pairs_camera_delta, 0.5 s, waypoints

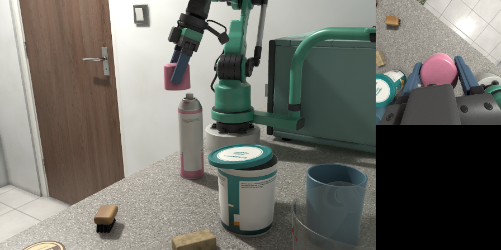R -27 -101 774, -35 92 19, -22 -28 94, 49. Camera 1264, -3 -96 -29

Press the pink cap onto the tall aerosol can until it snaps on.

position x=+24 y=+0 z=+11 rotation rx=-0.3 ry=-8.4 rz=-2.5 grip=-3
